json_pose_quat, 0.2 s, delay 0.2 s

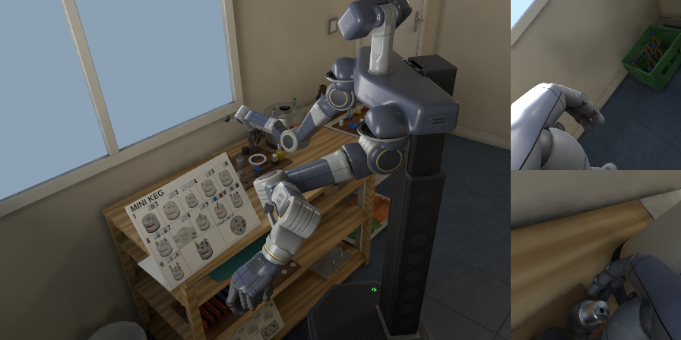R 414 -659 38, 0 0 -100, -40 -92 0, 45, tips 15 17 124, 23 76 125, 6 77 125, -10 41 66, -21 39 60. L 445 502 258, 0 0 -100, -95 -33 0, 45, tips 15 -17 124, 24 -76 126, 7 -77 125, -10 -40 66, -21 -39 60. Base. Camera 406 1125 979, 1 -85 -52, -100 4 -8
{"right": {"position": [0.414, -0.659, 0.038], "rotation": [0.000, -0.979, 0.202, 0.001], "gripper": 0.045, "thumb": [0.015, 0.017, 0.124], "index": [0.023, 0.076, 0.125], "middle": [0.006, 0.077, 0.125], "ring": [-0.010, 0.041, 0.066], "little": [-0.021, 0.039, 0.060]}, "left": {"position": [0.445, 0.502, 0.258], "rotation": [0.001, 0.814, -0.581, 0.000], "gripper": 0.045, "thumb": [0.015, -0.017, 0.124], "index": [0.024, -0.076, 0.126], "middle": [0.007, -0.077, 0.125], "ring": [-0.010, -0.040, 0.066], "little": [-0.021, -0.039, 0.060]}, "base": [0.000, 0.000, 0.000]}

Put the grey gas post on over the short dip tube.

{"right": {"position": [0.413, -0.659, 0.030], "thumb": [0.015, 0.016, 0.124], "middle": [0.006, 0.076, 0.125], "ring": [-0.010, 0.041, 0.067]}, "left": {"gripper": 0.044, "ring": [-0.010, -0.041, 0.065], "little": [-0.021, -0.040, 0.060]}}
